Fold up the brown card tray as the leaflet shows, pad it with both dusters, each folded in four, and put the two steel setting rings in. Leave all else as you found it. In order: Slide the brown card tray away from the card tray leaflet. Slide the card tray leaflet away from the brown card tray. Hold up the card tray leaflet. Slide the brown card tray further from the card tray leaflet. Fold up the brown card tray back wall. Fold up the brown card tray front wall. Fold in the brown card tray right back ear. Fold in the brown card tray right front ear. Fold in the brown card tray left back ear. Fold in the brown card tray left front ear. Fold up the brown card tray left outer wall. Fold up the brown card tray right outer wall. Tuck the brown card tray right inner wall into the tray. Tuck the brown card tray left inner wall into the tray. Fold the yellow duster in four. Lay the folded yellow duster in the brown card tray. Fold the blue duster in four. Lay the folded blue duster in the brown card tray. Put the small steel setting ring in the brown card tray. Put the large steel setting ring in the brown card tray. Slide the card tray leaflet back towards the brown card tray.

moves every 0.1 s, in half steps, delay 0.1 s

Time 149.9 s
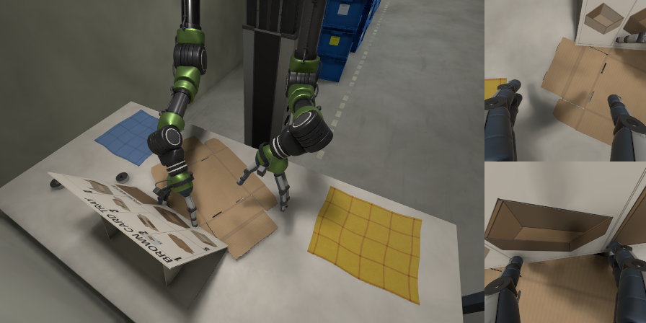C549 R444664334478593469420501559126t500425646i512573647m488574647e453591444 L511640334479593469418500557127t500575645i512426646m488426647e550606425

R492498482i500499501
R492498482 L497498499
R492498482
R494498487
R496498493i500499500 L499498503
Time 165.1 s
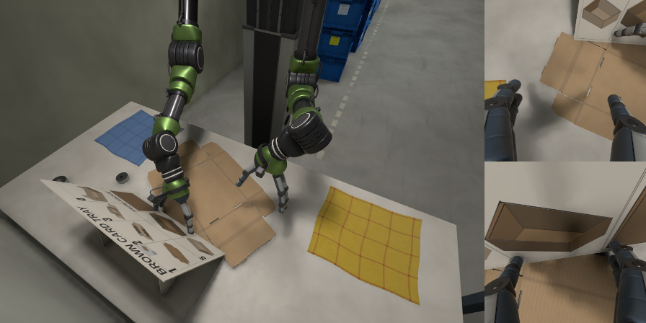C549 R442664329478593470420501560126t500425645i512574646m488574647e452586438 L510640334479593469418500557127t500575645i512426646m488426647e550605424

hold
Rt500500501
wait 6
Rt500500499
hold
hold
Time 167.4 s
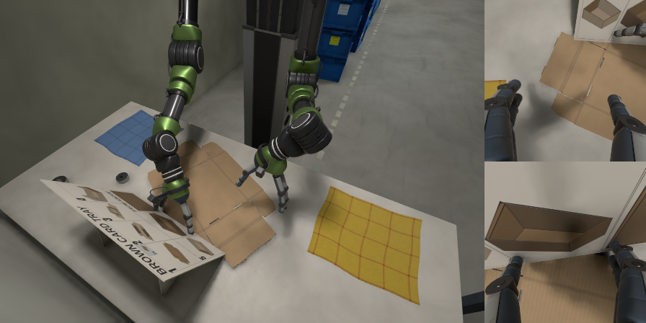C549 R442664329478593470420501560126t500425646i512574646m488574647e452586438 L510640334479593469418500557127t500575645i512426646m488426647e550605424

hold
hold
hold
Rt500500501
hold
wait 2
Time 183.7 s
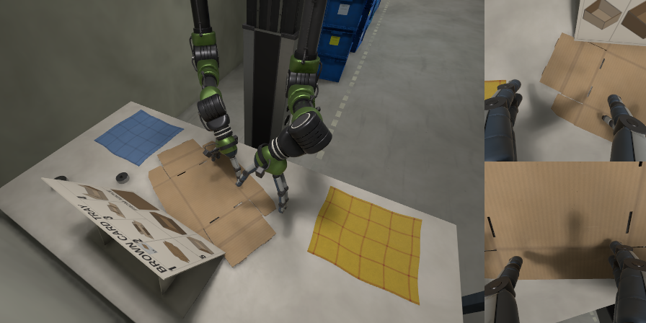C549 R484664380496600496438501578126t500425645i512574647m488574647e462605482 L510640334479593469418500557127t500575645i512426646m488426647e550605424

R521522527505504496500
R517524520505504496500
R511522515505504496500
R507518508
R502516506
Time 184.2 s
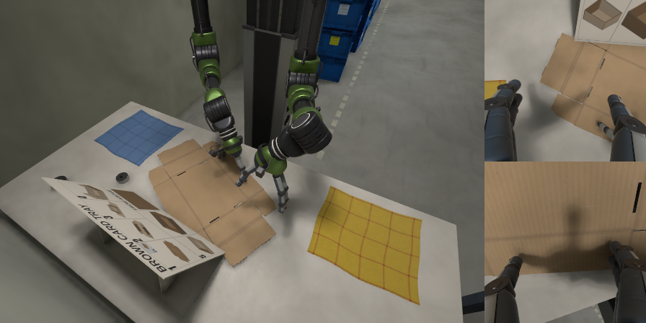C549 R488669384499600500440499580126t500425645i512574647m488574647e462605483 L510640334479593469418500557127t500575645i512426646m488426647e550605424

R501514504
R501512502
Rt500500501
hold
hold
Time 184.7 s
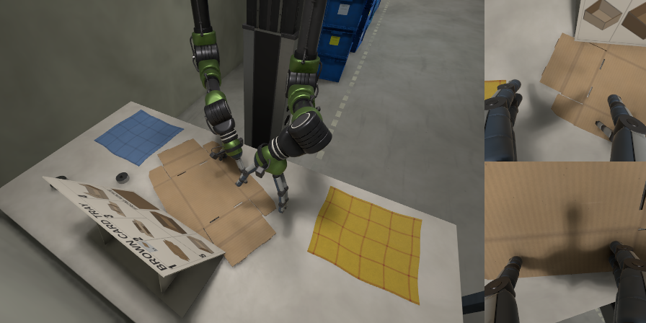C549 R488671384500600501440499580126t500424645i512574646m488575647e462605483 L510640334479593469418500557127t500575645i512426646m488426647e550605424

Rt500501500
Rm500499500
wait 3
Ri500499501
Rm500498501
Rt500502501
Ri500498501
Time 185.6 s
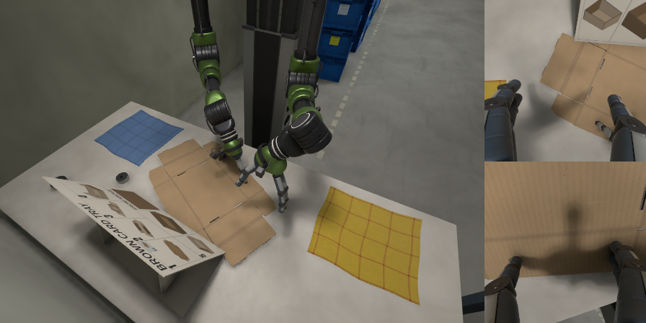C549 R489671384500600500440499580126t500424645i512575647m488575646e462605483 L510640334479593469418500557127t500575645i512426646m488426647e550605424

hold
hold
Ri500498500m500498501
hold
hold
Rt500502501m500497501
Ri500498501
hold
hold
hold
hold
hold
hold
Ri500497501
hold
hold
Rt500503501
hold
Ri500498501
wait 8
Rt500502502
hold
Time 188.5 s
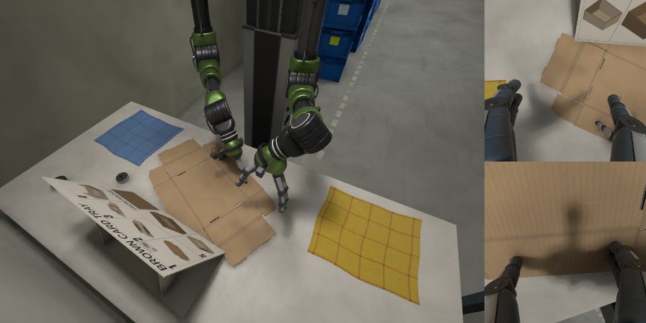C549 R489671384500600500440499580126t500425645i512574647m488574647e462605483 L510640334479593469418500557127t500575645i512426646m488426647e550605424

hold
hold
Ri500498501
Rt500503500
hold
hold
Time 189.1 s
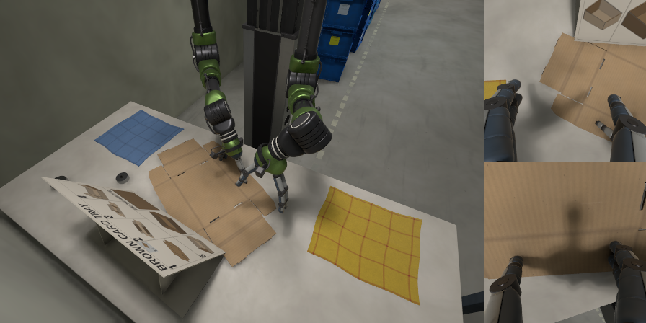C549 R489671384500600500440500580126t500425646i512574647m488574647e462605483 L510640334479593469418500557127t500575645i512426646m488426647e550605424

hold
hold
Ri500498501
Rt500502501
hold
hold
Rm500499501
hold
Rm500499500
hold
Ri500498500
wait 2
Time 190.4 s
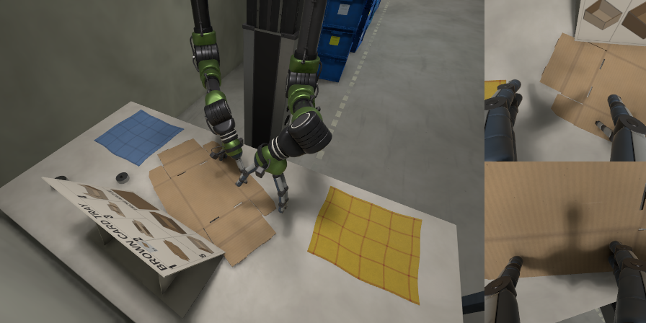C549 R489671384500600500440499580126t500425645i512574646m488574646e462605483 L510640334479593469418500557127t500575645i512426646m488426647e550605424

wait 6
Ri500498501
hold
Rm500499501
hold
hold
hold
Ri500498502
hold
hold
Ri500498501
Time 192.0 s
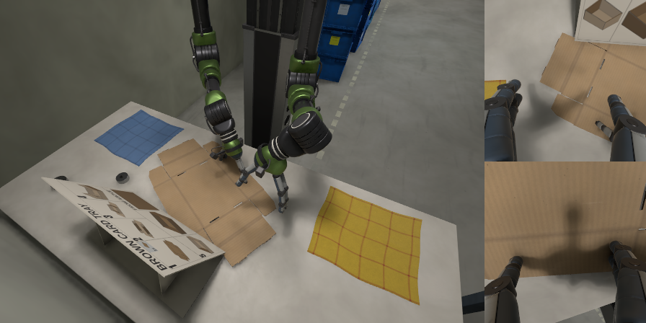C549 R489671384500600501440499580126t500425645i512574647m488574647e462605482 L510640334479593469418500557127t500575645i512426646m488426647e550605424

Rt500502501m500498500
Ri500498500
hold
hold
hold
Rm500499501
hold
Rm500499501
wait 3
Rt500501501i500498500m500499500
Rm500499500
Rm500499500
Rm500501500
Ri500499501
hold
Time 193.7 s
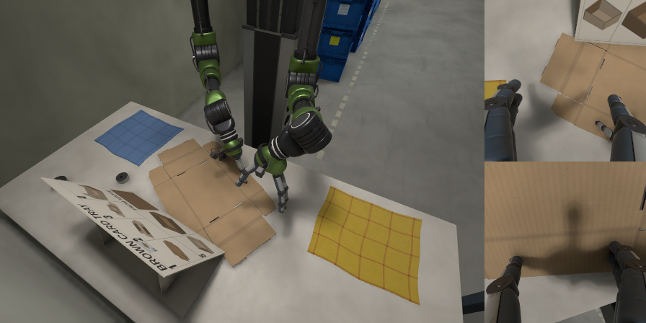C549 R489671384500600500440500580126t500425646i512574646m488574647e462605483 L510640334479593469418500557127t500575645i512426646m488426647e550605424

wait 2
Ri500499500
Rt500501500
hold
Ri500500501
hold
Rt500501500
hold
Rm500499500
hold
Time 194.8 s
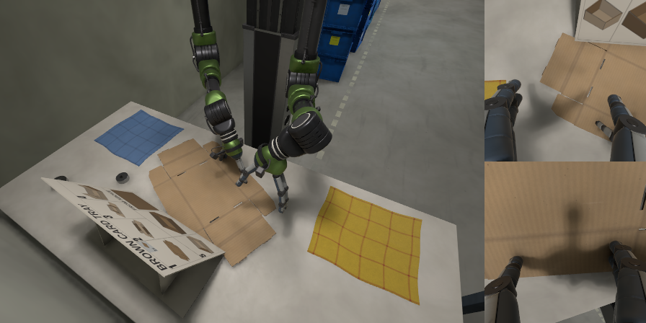C549 R489671384500600501440499580126t500425645i512574647m488574647e462605482 L510640334479593469418500557127t500575645i512426646m488426647e550605424

Ri500500499
hold
hold
hold
hold
hold
hold
hold
Ri500499501
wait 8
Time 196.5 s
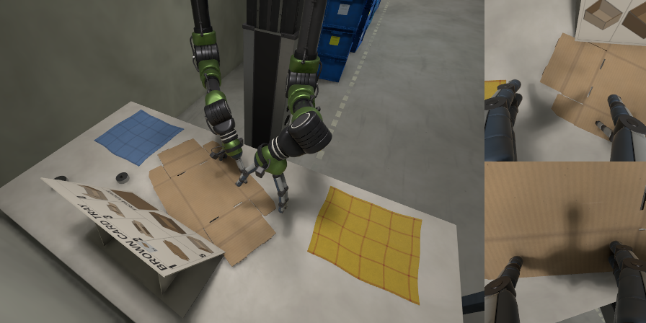C549 R489671384500600501440499580126t500425645i512574647m488574646e462605482 L510640334479593469418500557127t500575645i512426646m488426647e550605424

hold
Rt500500501
Ri500499500
hold
hold
hold
Rt500501500
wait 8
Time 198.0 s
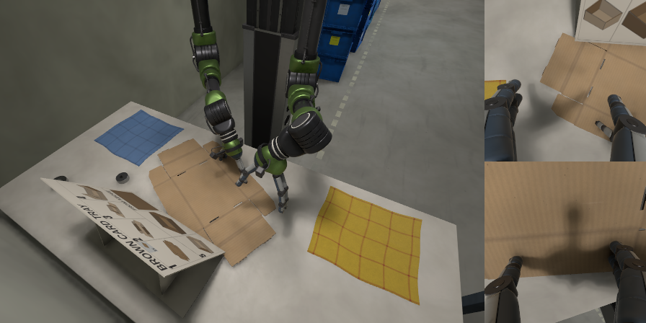C549 R489671384500600500440500580126t500425645i512574646m488574647e462605483 L510640334479593469418500557127t500575645i512426646m488426647e550605424

hold
Rt500502500
hold
hold
Ri500499501
hold
hold
Rt500501501
hold
hold
hold
hold
Rt500502501
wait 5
Rt500501501
hold
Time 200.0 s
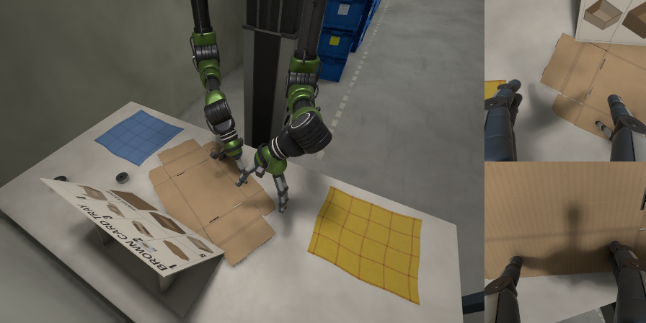C549 R489671384500600500440500580126t500425646i512574647m488574646e462605483 L510640334479593469418500557127t500575645i512426646m488426647e550605424

hold
Ri500498500
Rm500499501
hold
Ri500499500
hold
Rt500502500
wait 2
Ri500499501
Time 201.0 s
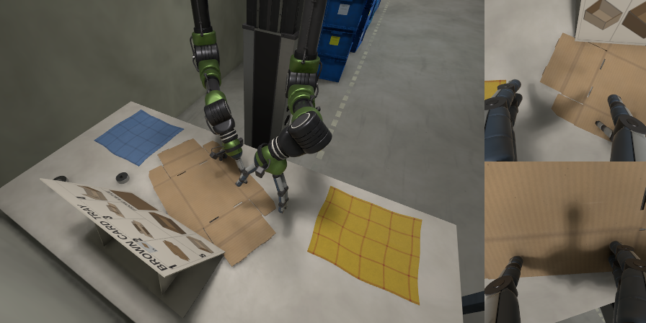C549 R489671384500600500440499580126t500425645i512574646m488574647e462605482 L510640334479593469418500557127t500575645i512426646m488426647e550605424

Rt500501500m500499500
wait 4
Rt500501501
hold
hold
hold
Rt500502501m500498500
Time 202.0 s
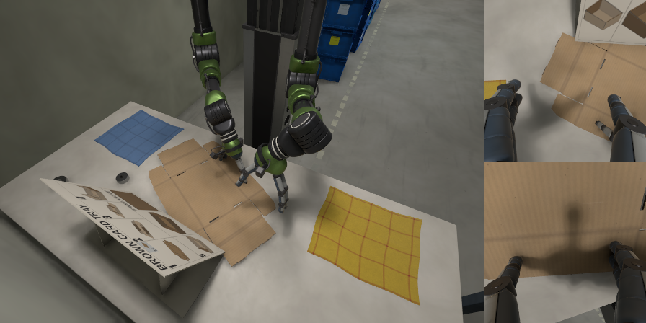C549 R489671384500600500440499580126t500425646i512574647m488574647e462605482 L510640334479593469418500557127t500575645i512426646m488426647e550605424

hold
hold
Rm500499501
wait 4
Rt500501501
hold
Ri500500501
hold
Ri500499500
Rt500501500
Rm500499500
Rm500499500
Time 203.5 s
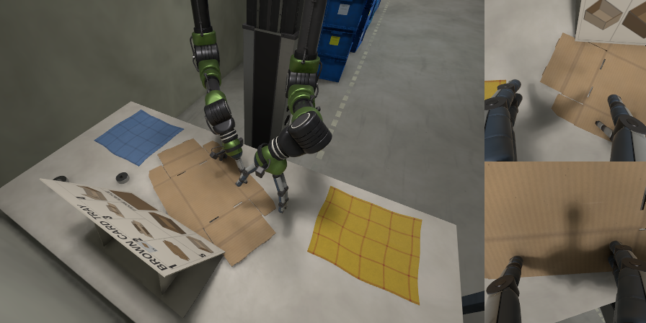C549 R489671384500600500440500580126t500425646i512574647m488574647e462605483 L510640334479593469418500557127t500575645i512426646m488426647e550605424

Rm500500501
Rm500500501
hold
Rt500501500m500500499
hold
hold
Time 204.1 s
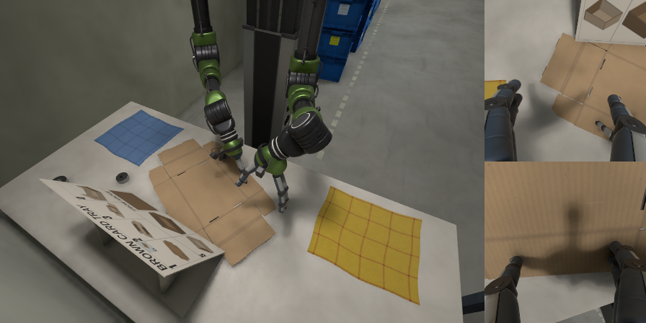C549 R489671384500600501440499580126t500425645i512574646m488574647e462605482 L510640334479593469418500557127t500575645i512426646m488426647e550605424

hold
hold
hold
hold
Rt500501501m500499501
hold
hold
hold
Ri500499501
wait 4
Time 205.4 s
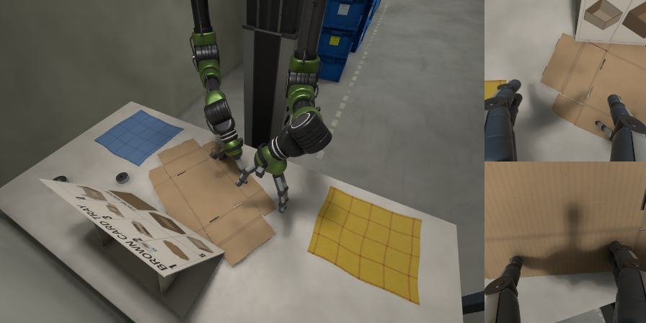C549 R489671384500600500440499580126t500425646i512574647m488574647e462605483 L510640334479593469418500557127t500575645i512426646m488426647e550605424

hold
hold
Rt500501500
hold
hold
Ri500498500m500499500
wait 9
Rt500501501
Ri500499501
hold
Rt500502501
hold
hold
hold
hold
hold
hold
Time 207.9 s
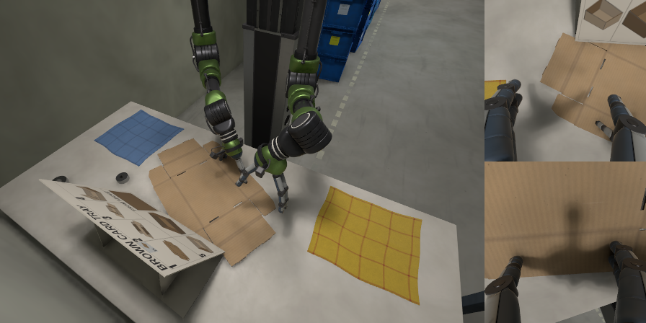C549 R488671384500600500440500580126t500425646i512574646m488574646e462605483 L510640334479593469418500557127t500575645i512426646m488426647e550605424

Ri500498500
Rt500501500
Rm500500501
hold
hold
hold
Ri500499501m500499500
hold
hold
Rm500499500
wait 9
Rt500501501
hold
hold
hold
hold
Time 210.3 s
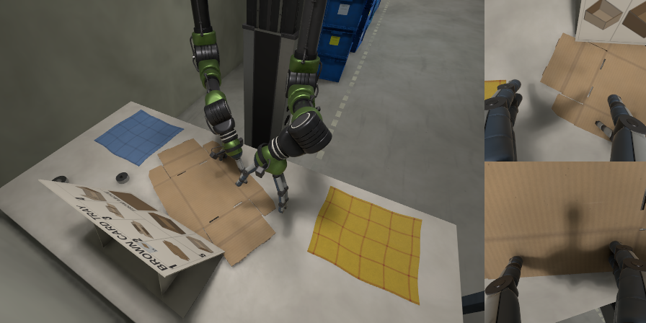C549 R488671384500600500440500580126t500425646i512574647m488573646e462605483 L510640334479593469418500557127t500575645i512426646m488426647e550605424

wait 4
Rm500498500
hold
hold
Rt500502500
Ri500500501
Rm500500501
hold
Rt500501500i500499500
hold
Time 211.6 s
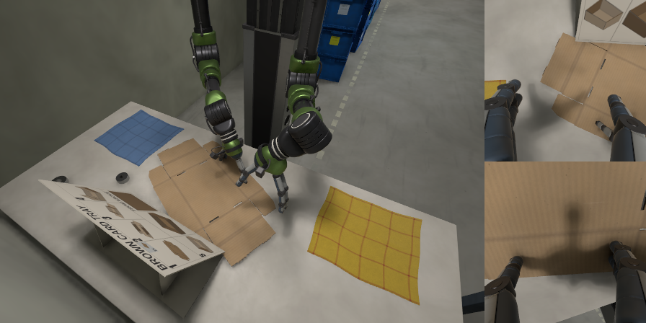C549 R489671384499600501440499580126t500425645i512574647m488574647e462605482 L510640334479593469418500557127t500575645i512426646m488426647e550605424

Ri500499499
hold
Rt500501501
hold
hold
hold
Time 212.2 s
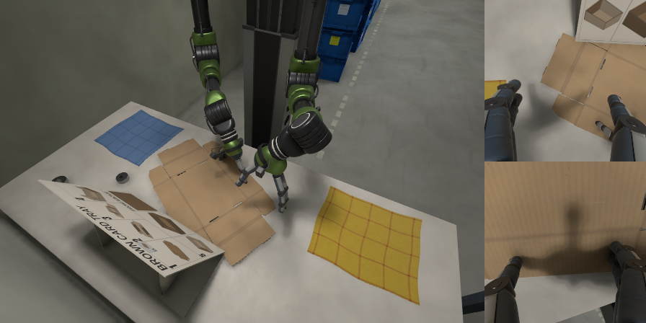C549 R489671384500600501440499580126t500425645i512574646m488574647e462605482 L510640334479593469418500557127t500575645i512426646m488426647e550605424

Ri500499501
Rm500499500
hold
Rt500500501
hold
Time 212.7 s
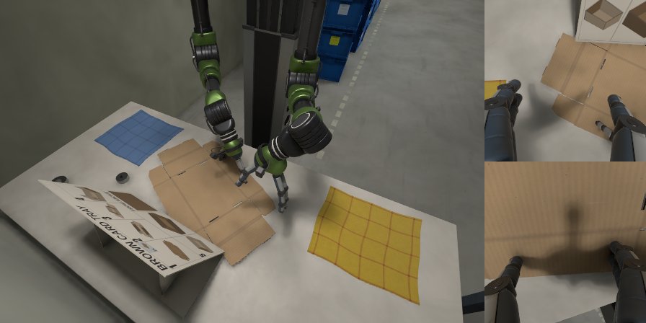C549 R488671384500600501440499580126t500425646i512574647m488574647e462605482 L510640334479593469418500557127t500575645i512426646m488426647e550605424

hold
hold
R499506504t500501500
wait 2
Rm500500499
Rm500501500
Rm500501500
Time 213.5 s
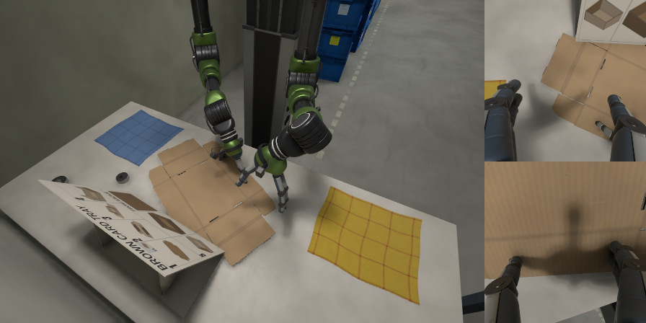C549 R488671384500600500440500580126t500425646i512574647m488575646e462605483 L510640334479593469418500557127t500575645i512426646m488426647e550605424

Rt500502500
Rm500499500
hold
hold
Rm500499501
hold
Rt500502501
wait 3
Rt500502501
hold
hold
Rm500498500
Rt500502502m500498501
hold
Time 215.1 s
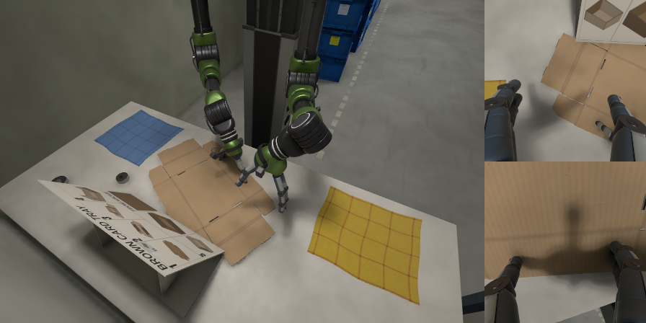C549 R488671384500600501440499580126t500425645i512574647m488574646e462605483 L510640334479593469418500557127t500575645i512426646m488426647e550605424

Rm500498501
hold
hold
Rt500502500
hold
hold
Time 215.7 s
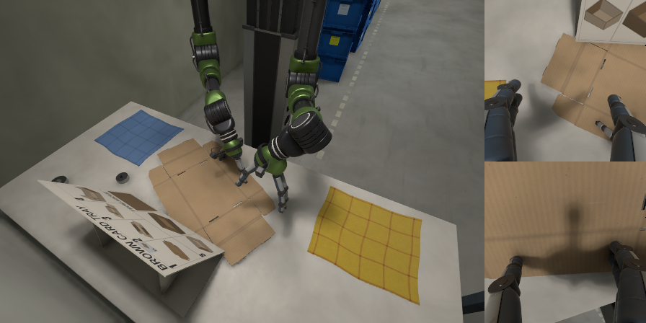C549 R488671384500600500440500580126t500425646i512574647m488574647e462605483 L510640334479593469418500557127t500575645i512426646m488426647e550605424

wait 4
Rm500498500
hold
hold
Rt500501501
hold
hold
Rm500499501
hold
Rt500502500
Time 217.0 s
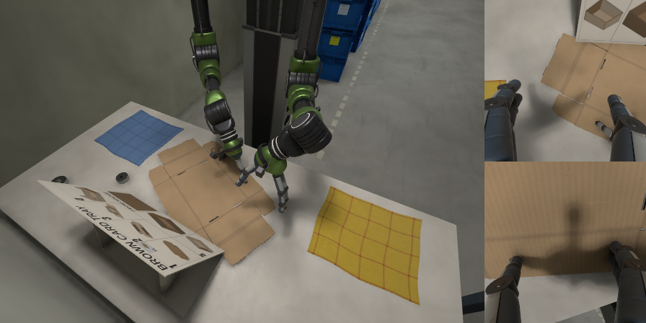C549 R488671384500600500440500580126t500425646i512574647m488574647e462605483 L510640334479593469418500557127t500575645i512426646m488426647e550605424

hold
hold
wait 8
Rt500501501i500498500
R499506504
R499508504
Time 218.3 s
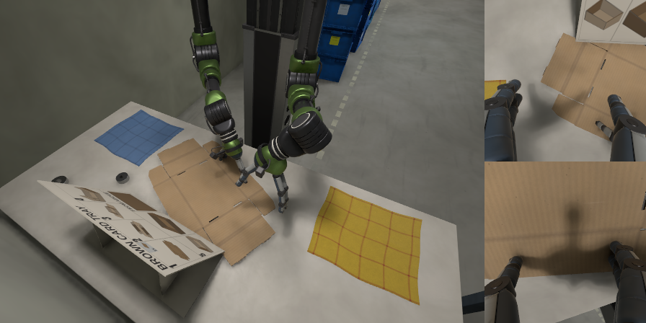C549 R488671384500600500440499580126t500425645i512574646m488574647e462605483 L510640334479593469418500557127t500575645i512426646m488426647e550605424

Rt500502501
Ri500498501
hold
hold
Rm500499500
hold
Ri500498502m500499501
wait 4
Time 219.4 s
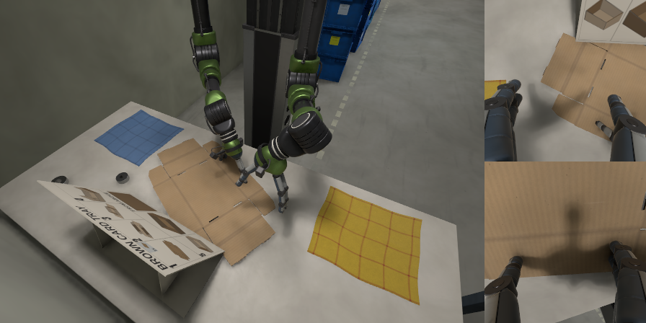C549 R488671384500600500440499580126t500425646i512574647m488574647e462605483 L510640334479593469418500557127t500575645i512426646m488426647e550605424

Rm500499500
Ri500498500
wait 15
Rm500498500
hold
hold
Rm500499501
Ri500498501
hold
hold
hold
Rm500498501
hold
hold
hold
hold
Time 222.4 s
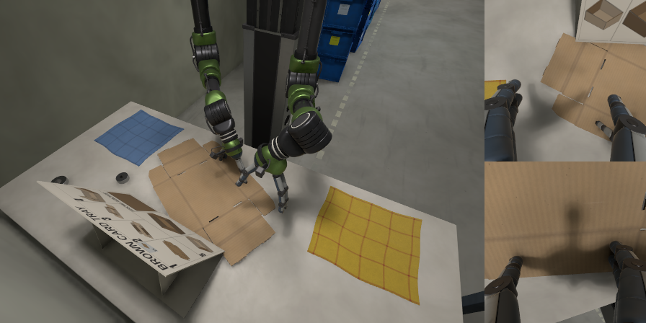C549 R488671384500600500440500580126t500425646i512574647m488574647e462605483 L510640334479593469418500557127t500575645i512426646m488426647e550605424

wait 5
Rt500502500
hold
hold
R499508504t500502501
hold
hold
Rm500498500
hold
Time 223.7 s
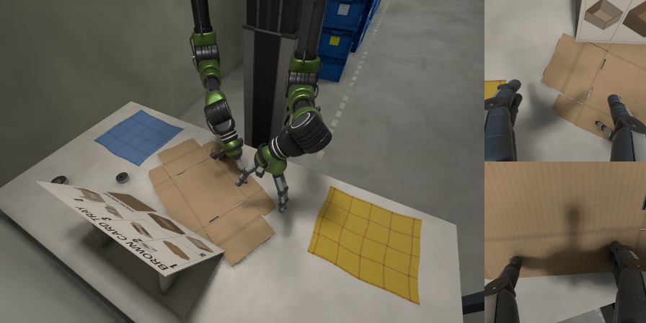C549 R488671384500600500440499580126t500425645i512574647m488574646e462605482 L510640334479593469418500557127t500575645i512426646m488426647e550605424

hold
Rt500502502i500497501
hold
Rm500498501
hold
Ri500498501
hold
Rt500503500
hold
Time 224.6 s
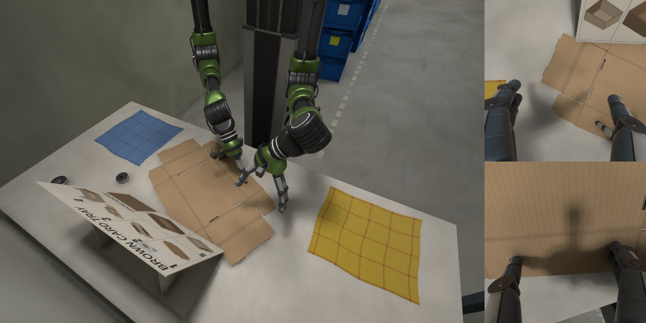C549 R488671384500600500440500580126t500425646i512574647m488574646e462605483 L510640334479593469418500557127t500575645i512426646m488426647e550605424

hold
Rm500498502
hold
hold
Rm500498501
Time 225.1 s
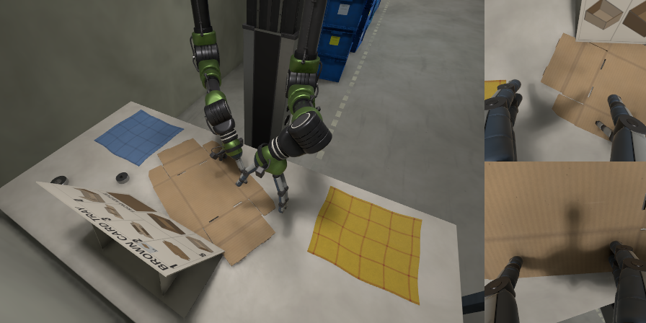C549 R488671384500600501440499580126t500425645i512574647m488574647e462605482 L510640334479593469418500557127t500575645i512426646m488426647e550605424

hold
hold
hold
Rm500498500
Rt500502502
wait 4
